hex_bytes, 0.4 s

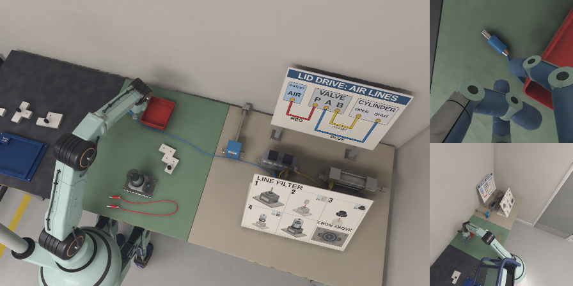R -372 1334 718, -31 94 17, 84 35 -41, 25, tips 0 28 103, 15 9 146, -14 8 147. Base. Camera 1408, 0 92 38, 100 0 0

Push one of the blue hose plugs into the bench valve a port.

7F77FAA808007F07E5D18800800800800800800800800800800800800
